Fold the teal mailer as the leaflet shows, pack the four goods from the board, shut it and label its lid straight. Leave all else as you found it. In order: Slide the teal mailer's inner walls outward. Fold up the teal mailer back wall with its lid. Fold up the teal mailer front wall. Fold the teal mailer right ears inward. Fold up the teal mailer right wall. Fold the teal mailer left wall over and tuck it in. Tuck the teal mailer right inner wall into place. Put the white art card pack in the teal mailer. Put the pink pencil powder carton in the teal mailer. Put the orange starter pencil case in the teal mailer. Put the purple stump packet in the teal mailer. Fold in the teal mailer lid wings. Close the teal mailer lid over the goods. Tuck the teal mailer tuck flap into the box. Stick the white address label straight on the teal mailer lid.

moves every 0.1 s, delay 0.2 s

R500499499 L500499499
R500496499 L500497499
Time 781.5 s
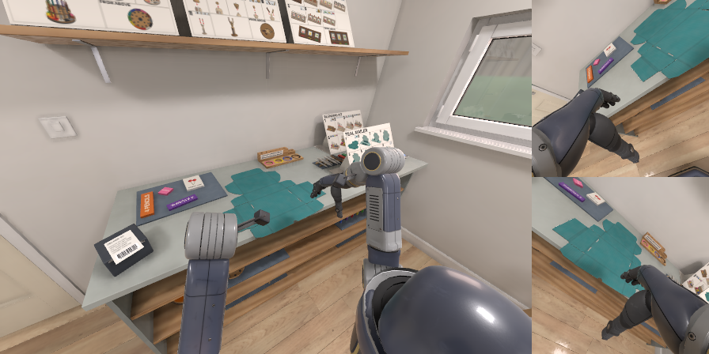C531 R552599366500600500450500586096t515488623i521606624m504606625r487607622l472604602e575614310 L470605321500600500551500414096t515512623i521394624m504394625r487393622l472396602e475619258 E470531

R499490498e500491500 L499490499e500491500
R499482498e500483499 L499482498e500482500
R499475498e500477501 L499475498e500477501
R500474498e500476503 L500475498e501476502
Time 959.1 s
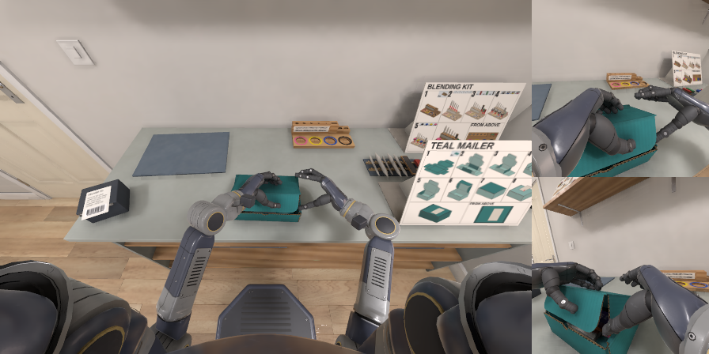C552 R530621329417550524495450586093t515493624i521600626m504602626r488602622l472600605e549632227 L511618327575565511495523403062t517494624i521418625m504417625r488410621l473409609e446633234 E500552

R500510499
R500509499
R500505499
Rt496497499
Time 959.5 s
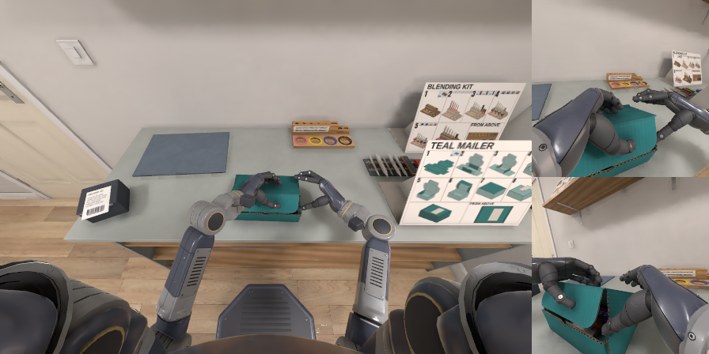C552 R530624330416549525496450586092t518494625i521600626m504602626r488602622l472600605e548632226 L511618327575565511495523403063t516496624i521418625m504417625r488410621l473410609e446633234 E500552

Rt494497499
Rt494496499
R501502499t493495498 L499502501500499501500i500499500m500499500l500502501
R501503499t492495498 L497504503500498504500t499498500i500497500m500498500l500501501
R502504500t491494498 L496505504501498505500t498496500i500498500r499503500l499501500
R501504500 L496505505504499502500t497495500i500498500r499504500
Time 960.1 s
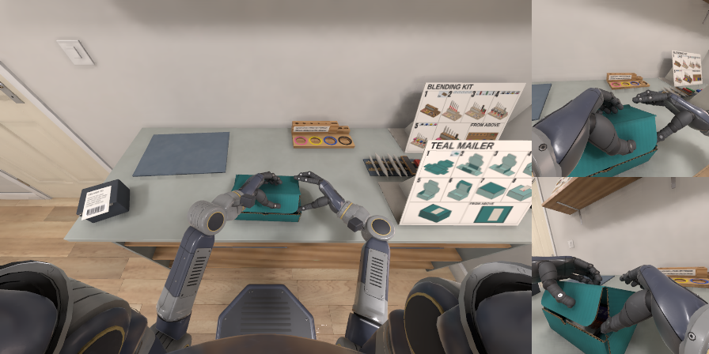C552 R530625330416549524496450586091t519495625i521600626m504602626r488602622l472600605e548632226 L511618327575566512495523403064t517496624i521417625m504417625r488410621l473410609e446633234 E500552

Rt489492497 L497504505506499500500t496493500i500503500m500501500r500501500l498498500
Rt487491497 L497504504506499499500t496489501i500505500m500503500r500501500
Rt487491496 L498503504505500499500r500501500
Rt486490496 Lt496491500l499500500
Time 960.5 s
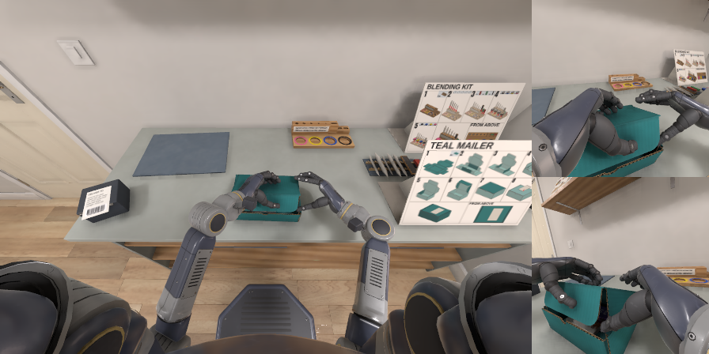C552 R530625330416549524496450586090t520496625i521600626m504602626r488602622l472600605e548632226 L510620328572567516496528404066t519497624i521416625m504415625r488413621l474412610e445633233 E500552

Rt486489496 Lr500501500l500501500
R500500501500500500500t485489495 L500500501500500500500r500501500
Rt485488495 Ll500501500
Rt486489495 L500500501r500501500l500501500
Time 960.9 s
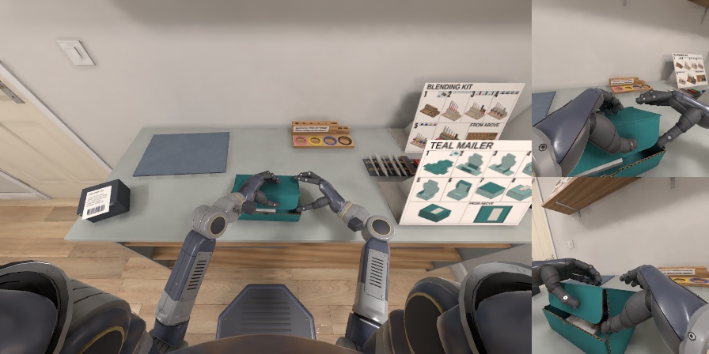C552 R530625330416549524496450587090t519496625i521600626m504602626r488602622l472600605e548632226 L510620329573566519496532405060t519494625i521420625m504418625r488414621l472410609e445633231 E500552

Rt487490495 Ll500502500
Lr500501500
R503504499 L499501502
R504507498502499498500t488490495 L499501504l500501500
R505509498502499497500 L498501505501499499500
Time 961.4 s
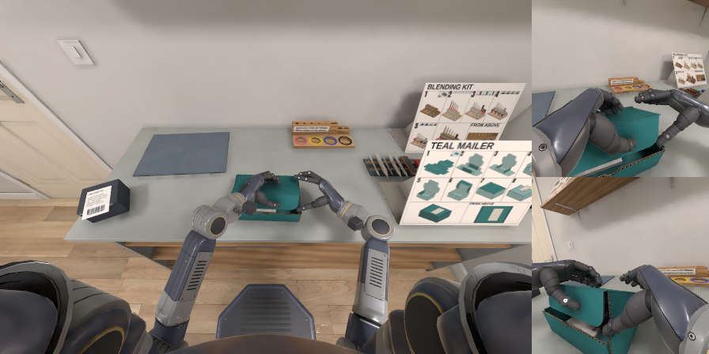C552 R529624330416548524497451587093t515493624i521600626m504602626r488602622l472600605e549632226 L510620328573566518495532405059t519493624i521420625m504418625r488414621l473413609e445633231 E500552

Rt486488494 Lr500501500l500501500
Rt484486494 Lt496497500i500497500m500499500r500502500
Rt482484493 Lt496494500
R500500501500500500500t482483492 L500500501500500500500t495493500
